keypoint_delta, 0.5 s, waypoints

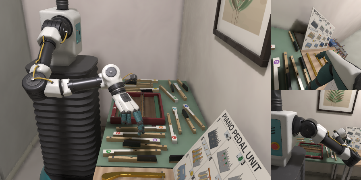R -5 518 782, 5 99 -13, 61 -14 -78, 96, tips 15 -12 123, 23 106 124, 6 106 125, -10 40 66, -21 39 60. Base. Camera 665, 1 42 91, 100 -2 0

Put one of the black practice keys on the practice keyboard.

R496507500499489533485515521t500500500i499500500m499500500r500500500l500500500
